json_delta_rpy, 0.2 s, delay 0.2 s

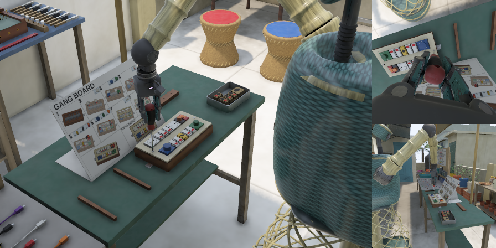R 621 75 1016, -1 1 -100, 65 76 0, 30. Base. Camera -110 1146 1905, 39 -71 -59, -88 -47 -2

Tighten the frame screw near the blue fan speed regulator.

{"arm": {"position": {"x": 0.0, "y": 0.1, "z": -0.2}, "rotation": {"roll": 0.0, "pitch": -0.1, "yaw": -23.8}, "grip": 0.00}}
